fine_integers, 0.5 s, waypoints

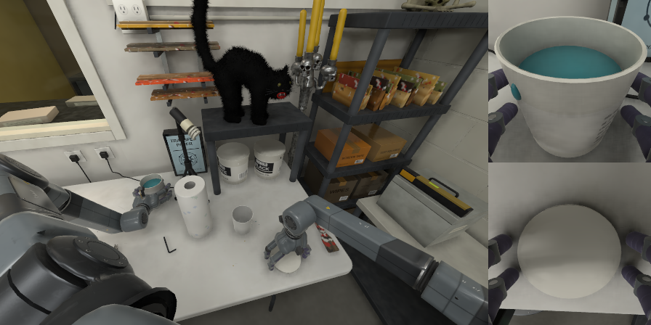R 509 88 758, 1 1 -100, 77 -64 0, 128, tips 22 -74 176, 22 73 176, -22 74 176, -22 -74 176. L 444 817 785, 70 63 -34, 67 -74 0, 130, tips 22 75 176, 22 -74 176, -22 -74 176, -22 74 176. Head 32 38. Camera 123 46 1509, 67 42 -61, 53 -85 0
50933,8835,75814,-28439,-13236,-269,12794,2229,-7391,17585,2211,7323,17559,-2211,7437,17644,-2211,-7376,17566,44408,81664,78483,-21245,-8191,-15012,13011,2192,7481,17638,2211,-7450,17611,-2211,-7404,17608,-2211,7449,17617,5605,6615

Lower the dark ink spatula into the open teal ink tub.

54811,8326,81479,-27953,-13008,-1613,9174,2226,-5968,17587,2211,4906,17554,-2211,5243,17551,-2211,-4961,17562,41602,79153,79319,-21248,-8191,-15012,13028,2195,7471,17643,2211,-7499,17637,-2211,-7446,17600,-2211,7579,17589,5609,6631
